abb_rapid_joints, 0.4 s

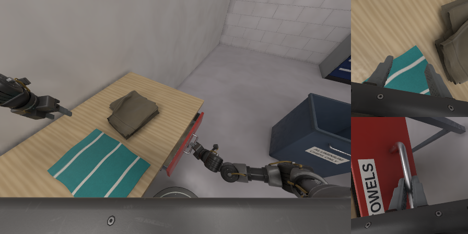R joints 27 36 -92 105 31 -42 -67, 456 -114 691, 71 36 -60, -34 -57 -75, 12. L joints 133 77 -125 121 -80 -5 -34, 448 508 1019, 33 8 -94, 23 -97 0, 61. Torso joints 729. Base. Head 0 52. Camera 126 1 1418, 62 0 -79, 0 -100 0
T_ROB_R: MoveAbsJ [27.2,36.0,-91.6,104.8,30.6,-41.9,-67.1], vmax, fine, tool0;
T_ROB_R: g_MoveTo 11.8;
T_ROB_L: MoveAbsJ [132.8,76.7,-124.6,121.5,-80.2,-5.0,-34.2], vmax, fine, tool0;
T_ROB_L: g_MoveTo 60.6;
Set_torso [728.8];
Set_base [0.0,0.0,0.0];
Set_head [0.1,52.0];

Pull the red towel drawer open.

T_ROB_R: MoveAbsJ [26.6,37.7,-91.8,105.9,31.2,-41.3,-67.5], vmax, fine, tool0;
T_ROB_R: g_MoveTo 0.2;
T_ROB_L: MoveAbsJ [132.9,76.7,-124.6,121.7,-80.3,-5.0,-34.0], vmax, fine, tool0;
